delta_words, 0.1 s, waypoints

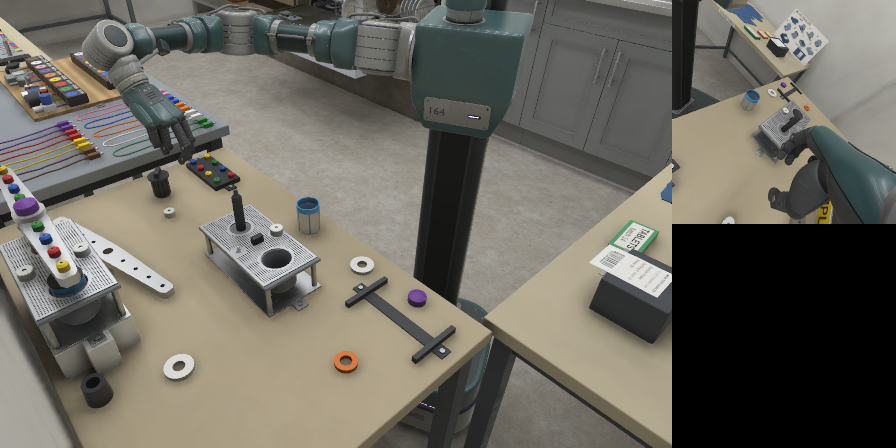R -324 479 874, 1 100 0, 82 -1 -57, 39, tips 14 20 124, 24 74 126, 7 74 126, -10 40 66, -22 40 59. Base. Camera 1458, -1 60 80, 100 1 0

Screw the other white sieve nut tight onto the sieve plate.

R left 17 down 22 away 8 ccw 6 close 1t500500500i500500500m500501500r500500500l500500498 B500500500
